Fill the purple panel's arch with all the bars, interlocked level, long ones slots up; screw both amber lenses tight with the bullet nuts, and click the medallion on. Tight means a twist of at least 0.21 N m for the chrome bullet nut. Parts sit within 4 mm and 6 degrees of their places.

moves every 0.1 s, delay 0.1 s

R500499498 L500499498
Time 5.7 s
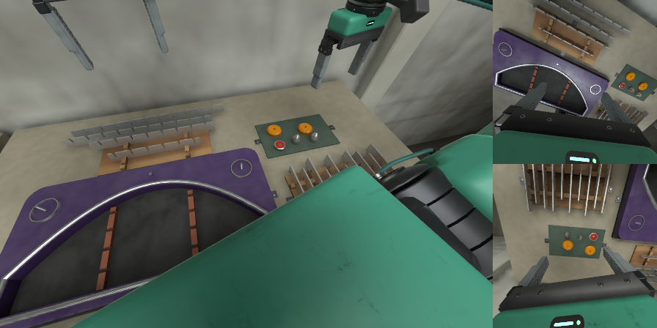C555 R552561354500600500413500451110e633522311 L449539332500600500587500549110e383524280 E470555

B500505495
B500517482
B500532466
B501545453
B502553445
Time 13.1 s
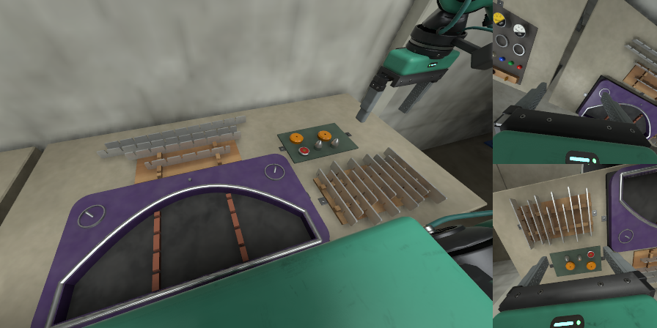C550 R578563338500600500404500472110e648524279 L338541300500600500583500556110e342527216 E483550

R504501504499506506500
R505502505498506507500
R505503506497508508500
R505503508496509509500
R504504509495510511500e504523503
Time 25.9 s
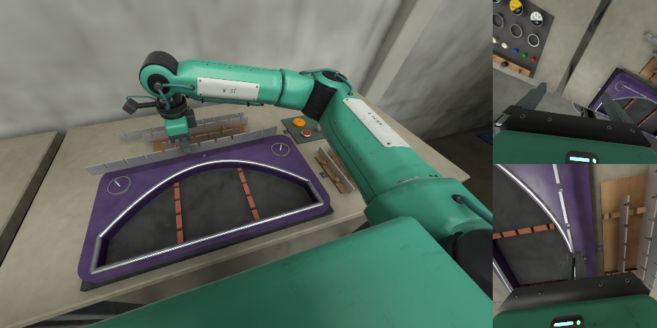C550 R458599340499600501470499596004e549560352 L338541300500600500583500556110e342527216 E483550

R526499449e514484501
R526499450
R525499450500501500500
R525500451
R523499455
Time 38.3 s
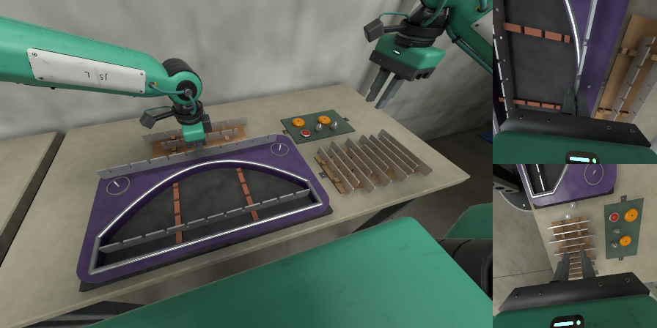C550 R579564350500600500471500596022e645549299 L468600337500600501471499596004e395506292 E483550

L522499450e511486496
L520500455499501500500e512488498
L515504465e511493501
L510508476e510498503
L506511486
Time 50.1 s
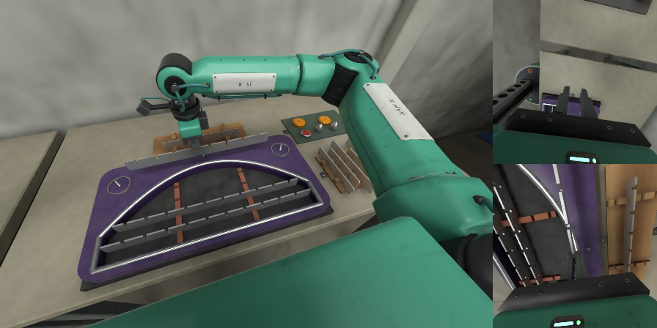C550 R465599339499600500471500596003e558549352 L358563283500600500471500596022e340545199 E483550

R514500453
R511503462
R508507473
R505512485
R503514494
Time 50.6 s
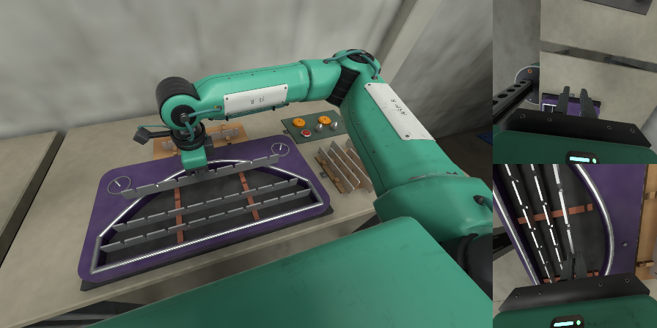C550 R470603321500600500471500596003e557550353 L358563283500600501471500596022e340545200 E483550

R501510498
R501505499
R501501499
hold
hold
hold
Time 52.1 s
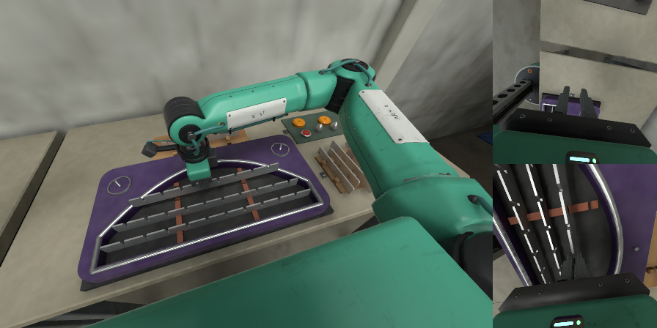C550 R470611322500600501471499596003e558555353 L358563283500600501471500596022e340545199 E483550

R501515500
R501513500
R501510500
R501506499e499500501
R501503499
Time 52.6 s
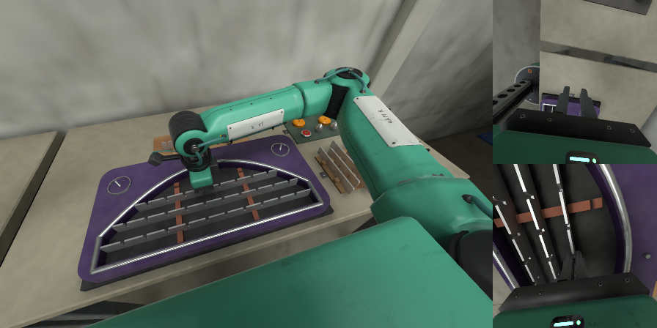C550 R470618322499600501471499596004e558558353 L358563283500600501471500596022e340545199 E483550

hold
hold
R501499499500500500500
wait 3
R501499499500500500518
R501500500
R501500500500500499500
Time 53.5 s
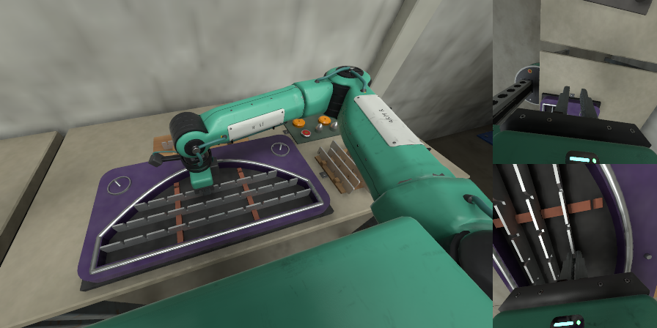C550 R470618322499600501471499596021e558557353 L358563283500600501471500596022e340545199 E483550

hold
hold
hold
R502492499
R502484500
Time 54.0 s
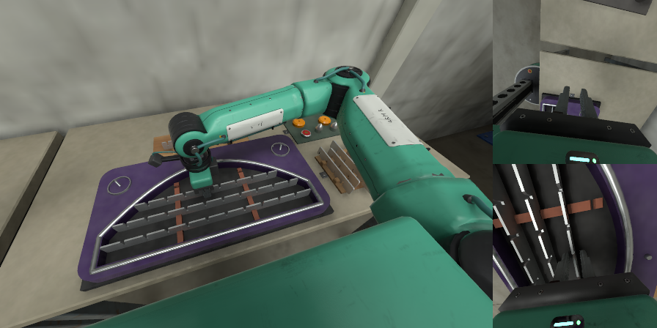C550 R470618322500600501471499596021e557557353 L358563283500600501471500596022e340545199 E483550

R500474503
R499468508
R495473520
R491484533
R487493546
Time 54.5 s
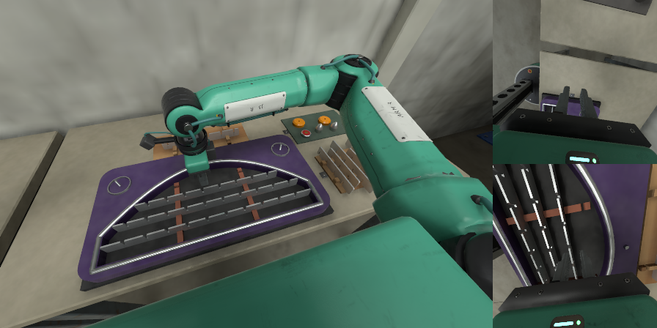C550 R469605329500600501471499596021e558551353 L358563283500600501471499596022e340545200 E483550

R484498556500500501500
R483500560
R483500560500500501500
R484500559
R485500556500500500500
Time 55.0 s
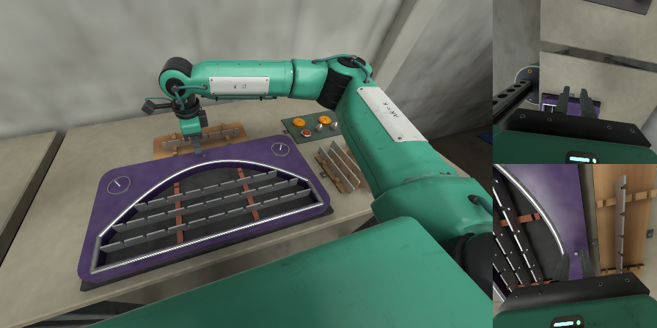C550 R460604359500600500471500596021e552552352 L358563283500600501471500596022e340545199 E483550

R487500547
R490501536
R494505523501500501500
R497508512
R500508504
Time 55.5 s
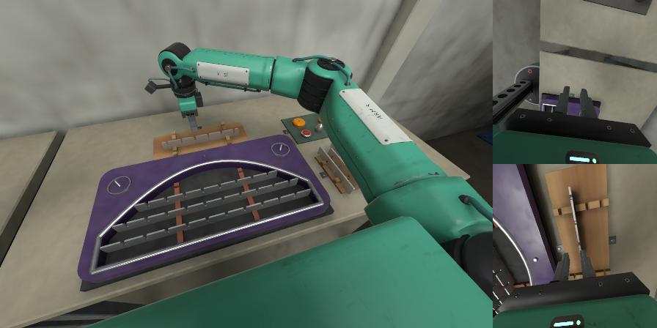C550 R455606379500600499471501596021e544553352 L358563283500600501471500596022e340545199 E483550

R501505501
R501502499
hold
hold
hold
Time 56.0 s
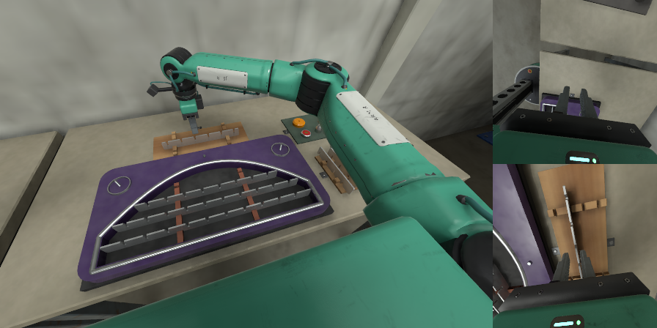C550 R454608380500600500471500596021e544554352 L358563283500600501471500596022e340545199 E483550

hold
R502507501
R503515502
R503520501
R502520501
R502518500
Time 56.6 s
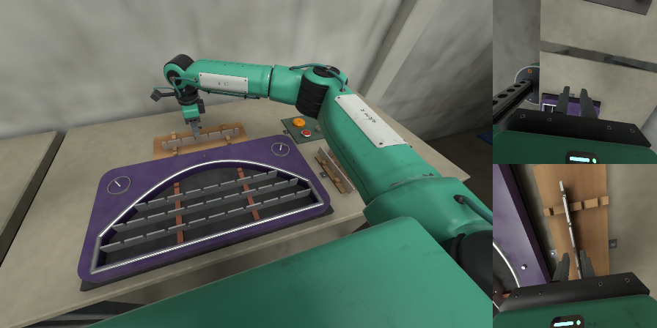C550 R455614381500600500471500596021e544558352 L358563283500600500471500596022e340545199 E483550

R501513499
R501507499
R501503499
hold
R501499499500500500478
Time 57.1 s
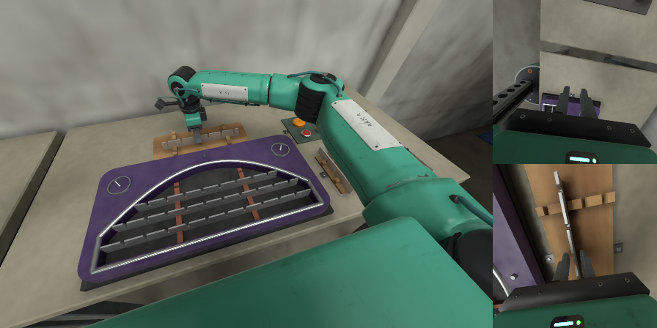C550 R455620381500600500471500596021e544560352 L358563283500600501471500596022e340545199 E483550

hold
hold
hold
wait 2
R501496499
R501491499
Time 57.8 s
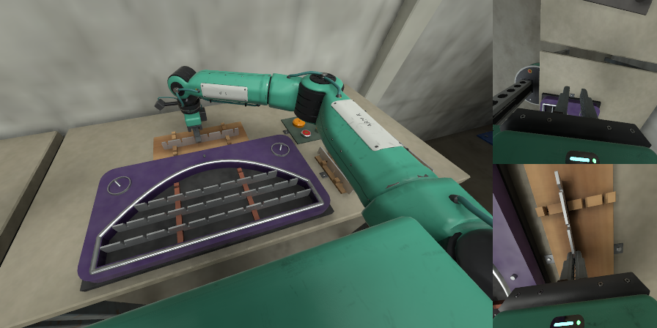C550 R455620381500600500471500596003e544560352 L358563283500600501471500596022e340545199 E483550

R502479499
R502469499
R503462495
R505462489
R508469477e511481500
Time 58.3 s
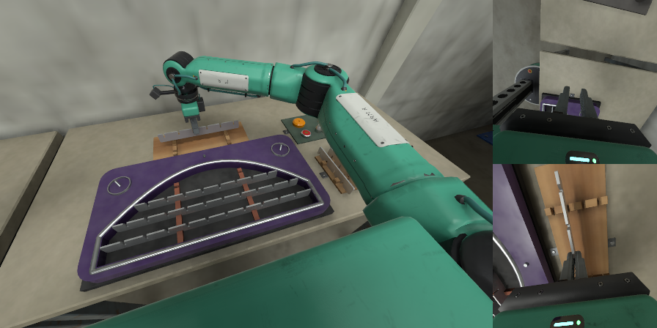C550 R456606379500600500471500596003e545552352 L358563283500600500471500596022e340545199 E483550

R511480464e514488501
R513490454e518494501
R515496449e518497501
R516499446e515501501
R516499446e513502501
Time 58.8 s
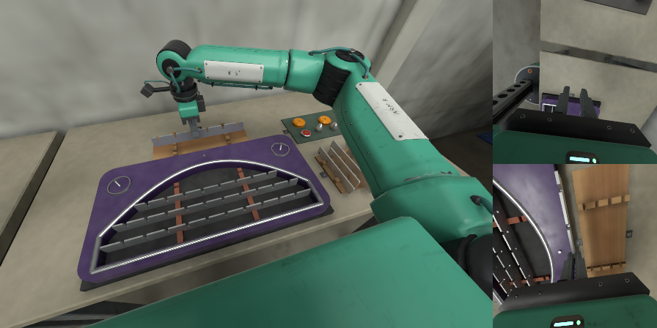C550 R461599358499600501472499596003e555548352 L358563283500600500471500596022e340545199 E483550

R515500449e508500500
R513500455
R510504466
R507507476500500500500
R504512486
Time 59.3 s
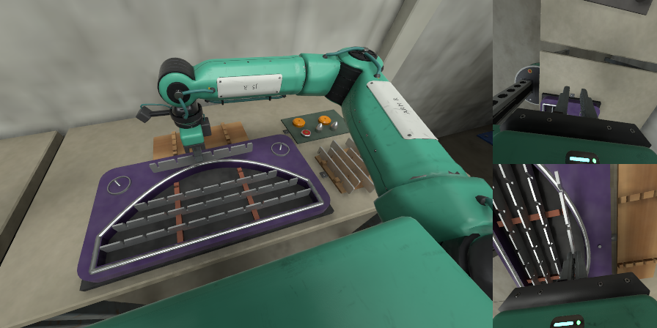C550 R467600335499600500472500596003e558548352 L358563283500600501471500596022e340545200 E483550

R502513494
R501510498
R501505499
hold
R501500499
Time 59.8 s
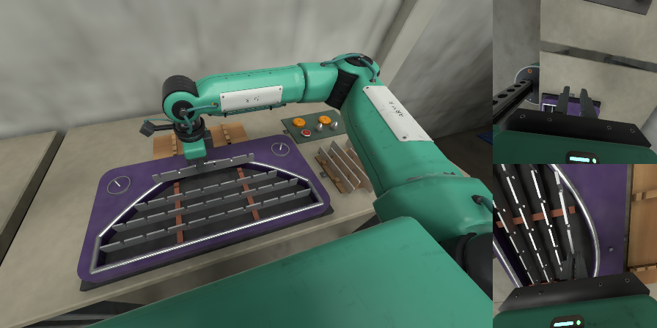C550 R467605333499600500472500596003e558551352 L358563283500600500471500596022e340545199 E483550

hold
hold
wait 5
R502504500501500499500
R502509500
R502513499
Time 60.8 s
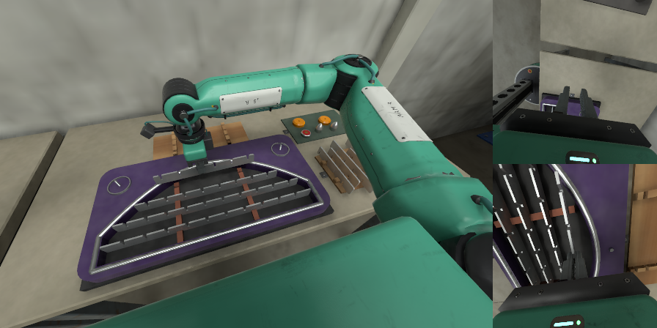C550 R467608333500600501471499596003e558552353 L358563283500600501471500596022e340545199 E483550

R502514499
R501515500
R501515500
R501513500
R501510500
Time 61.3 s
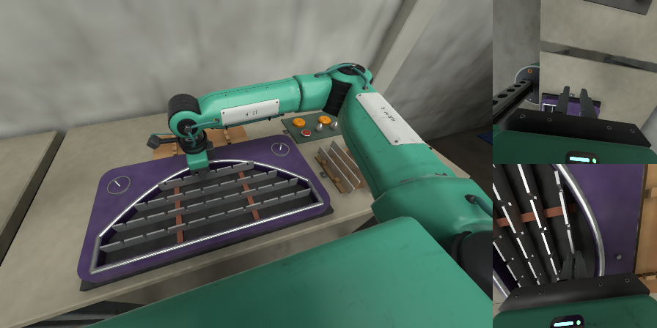C550 R467616333500600501471499596003e558557353 L358563283500600501471500596022e340545199 E483550

R501507500
R501503500
R501501500501500499500
hold
hold
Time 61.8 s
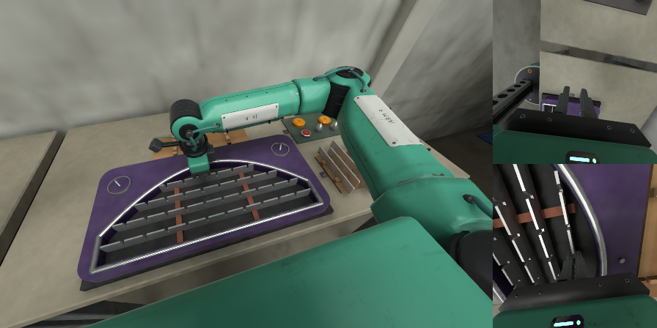C550 R467618333500600501471499596003e557558353 L358563283500600501471500596022e340545200 E483550

R501501500500500499518
R501500500
hold
hold
hold
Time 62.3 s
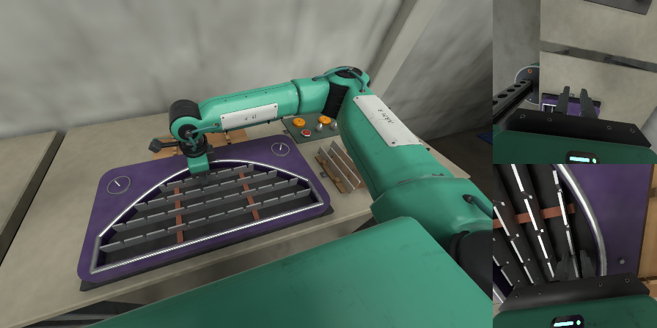C550 R467618333501600501471500596021e557557353 L358563283500600500471500596022e340545199 E483550

hold
hold
R502491500
R503482500
R506473499500498500500
R512470500500495500500
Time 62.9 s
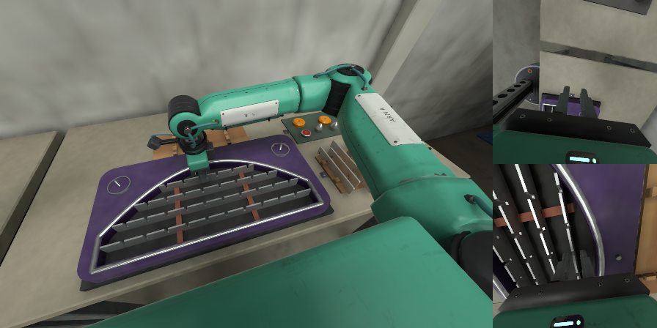C550 R468613333501600501471500596021e558554353 L358563283500600501471500596022e340545199 E483550

R528477501500490500500
R544489503500485501500
R557497504500480501500e559500493
R565500505500477500500e564499487
R568500505500476500500
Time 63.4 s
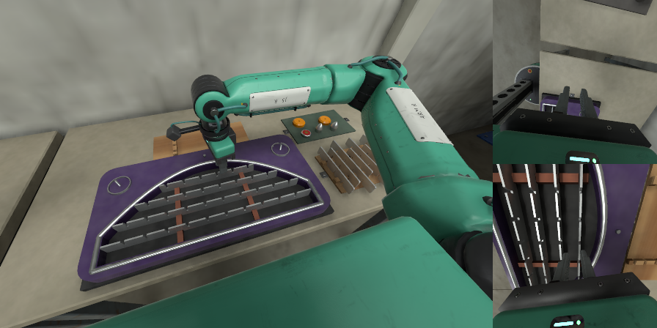C550 R488605334500600501447499585021e584551349 L358563283500600500471500596022e340545199 E483550

R568500504500475500500
R568500504500475500500
R568500505500475499500e568502462
R569500505500475499500
R569500505500475499500
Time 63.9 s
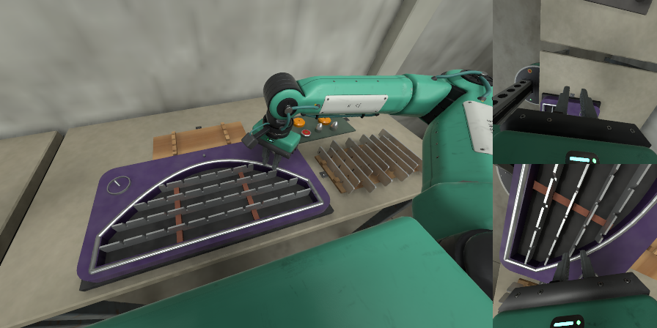C550 R521605336499600501417499556021e614553335 L357563283500600501471500596022e340545199 E483550

R569501504500475499500
R568500505500475500500
R568500505500475500500 L501499499
R567500505500476499500
R566499505500476499500
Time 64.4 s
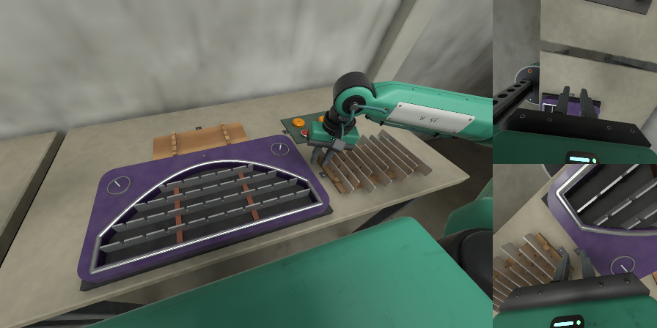C550 R561606339498600500400498508021e647557296 L357563284500600501471500596022e339545200 E483550

R562500505500477499500
R552501504500481499500
R539502503501486499500
R524506502501491499500
R512510501500496499500e503503492
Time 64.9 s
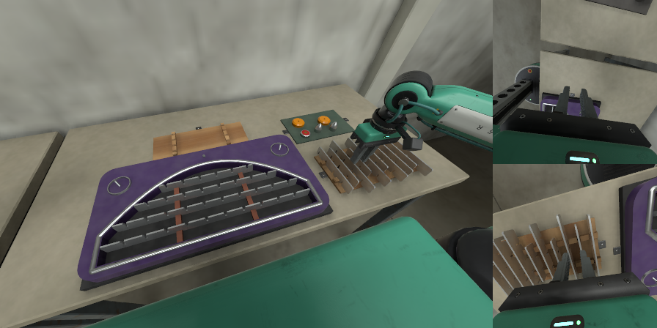C550 R588607341499600500404499474021e654557275 L357563284500600501471500596022e339545200 E483550

R505509500e501503498
R501505500500500500500e501501500
R500502499e501500501
hold
hold
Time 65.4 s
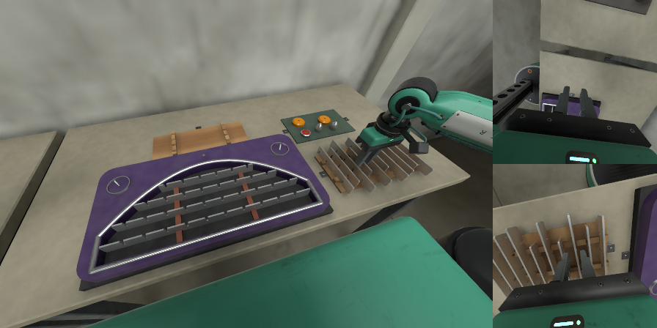C550 R590610341499600500404499471021e655557274 L357563284500600501471500596022e339545200 E483550

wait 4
R499500499
hold
hold
R500499499
hold
R500500499
R501505496
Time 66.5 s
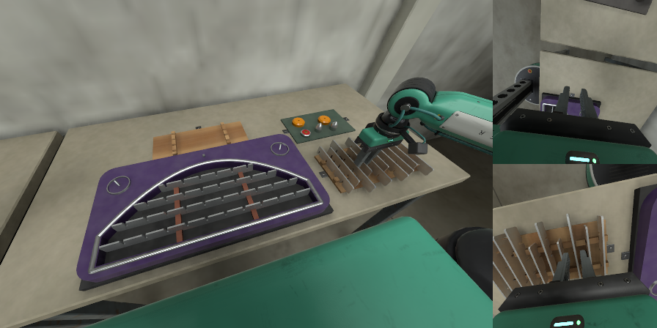C550 R589610341500600500404500472021e655557275 L357563284500600500471500596022e339545200 E483550

R503510494500499499500
R503515494
R502517497
R501515498
R500511499
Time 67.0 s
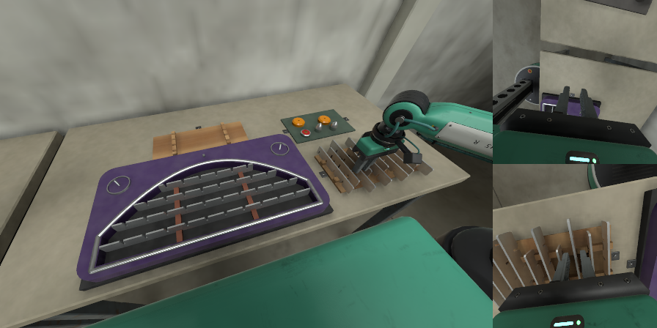C550 R590618339501600500404500471021e655556273 L357563284500600500471500596022e339545200 E483550

R500507499
R500503499
hold
hold
R500500500501500500478
hold
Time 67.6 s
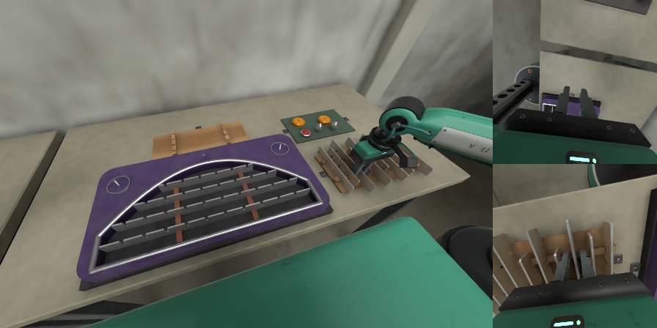C550 R590620339501600500404501471021e655556273 L357563284500600500471500596022e339545200 E483550

hold
R501499499
hold
hold
R501495499
R501490499
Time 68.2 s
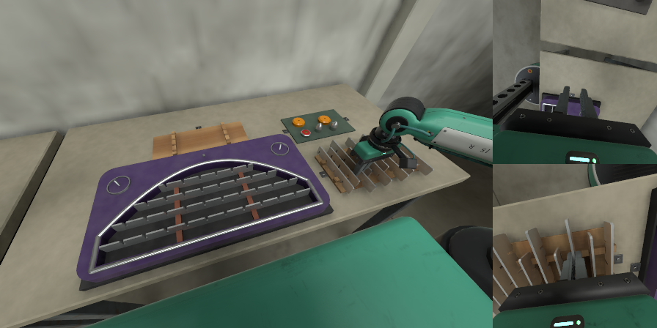C550 R590620339500600500404501471003e655556273 L357563284500600500471500596022e339545200 E483550

R501479499
R500469499
R497462498500502500500
R494463498500504500500
R488473497500509500500
